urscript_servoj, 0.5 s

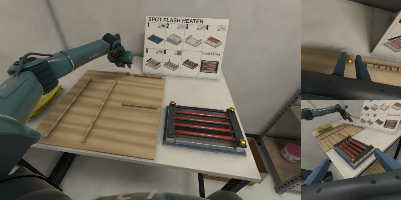R joints 17 33 17 109 -78 93 -47, 436 -244 196, 29 91 -31, 95 -30 0, 110. L joints 73 47 -73 55 -116 53 26, 686 452 68, 58 12 -81, 24 -97 2, 23. Torso joints 339. Base. Camera 104 35 472, 66 31 -68, 43 -90 0
servoj([0.2939, 0.5687, 0.3043, 1.8952, -1.3694, 1.6238, -0.8224]) # right
rq_move(0) # right
servoj([1.2797, 0.8224, -1.2784, 0.9667, -2.0184, 0.9333, 0.4545]) # left
rq_move(202) # left
set_torso([0.339])
set_base([0.000, 0.000, 0.0000])

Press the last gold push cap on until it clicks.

servoj([1.2467, 0.8048, -1.2838, 0.9426, -2.0346, 0.8919, 0.4704]) # left
